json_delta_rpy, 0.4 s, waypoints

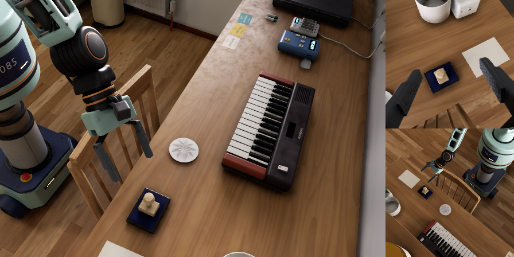R 682 -197 218, 59 -31 -74, -30 -94 16, 80. Camera 873 -475 758, -17 60 -78, 92 39 10

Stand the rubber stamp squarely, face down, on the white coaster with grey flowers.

{"arm": {"position": {"x": 22.1, "y": 6.9, "z": -91.5}, "rotation": {"roll": 14.4, "pitch": 15.6, "yaw": 2.5}}}
